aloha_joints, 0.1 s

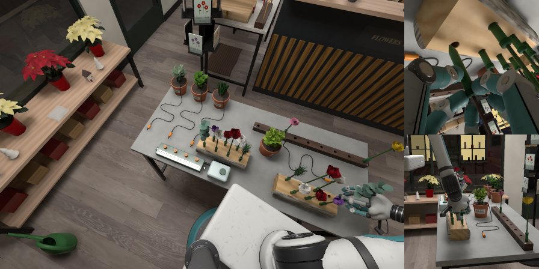R joints 47 62 90 -143 -66 22, 468 -232 150, 10 70 -71, 7 70 71, 41, tips 0 -29 147, 12 -3 143, 17 23 147, -17 23 147, -12 -2 143. Torso joints 886. Base. Camera -4 220 994, 39 27 -88, 56 -83 0
[0.819, 1.079, 1.563, -2.489, -1.147, 0.389, 0.26, 0.000, -0.029, 0.147, 0.012, -0.003, 0.143, 0.017, 0.023, 0.147, -0.017, 0.023, 0.147, -0.012, -0.002, 0.143, 0.886, 0.000, 0.000, 0.000]

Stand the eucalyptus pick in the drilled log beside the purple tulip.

[0.816, 1.077, 1.569, -2.485, -1.143, 0.387, 0.25, 0.000, -0.029, 0.147, 0.004, -0.002, 0.138, 0.017, 0.023, 0.147, -0.017, 0.023, 0.147, -0.004, -0.002, 0.139, 0.886, 0.000, 0.000, 0.000]
